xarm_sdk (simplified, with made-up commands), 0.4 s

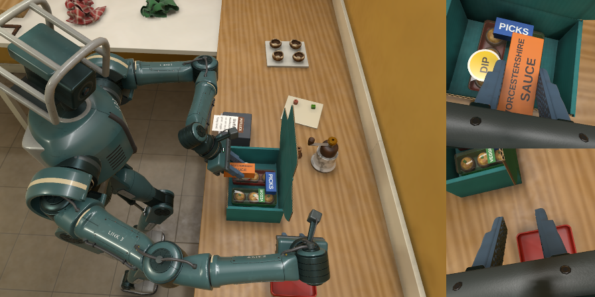R 619 -256 198, 0 59 -81, 100 -1 -1, 35. L 481 -23 156, 66 0 -75, -1 -100 -1, 36. Base. Camera 443 -599 1054, -2 59 -81, 100 4 1
right.set_servo_cartesian([619.0, -255.8, 198.3, -179.6, -35.9, 89.3])
right.set_gripper_position(270)
left.set_servo_cartesian([480.7, -22.8, 155.9, -179.5, -41.3, -1.0])
left.set_gripper_position(275)
base.move(0.0, 0.0, 0.0)

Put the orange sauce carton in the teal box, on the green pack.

right.set_servo_cartesian([619.3, -256.1, 198.0, -179.6, -35.9, 89.3])
left.set_servo_cartesian([515.3, -44.4, 112.2, -179.5, -41.1, -0.5])
left.set_gripper_position(247)
base.move(0.0, -0.2, 0.0)
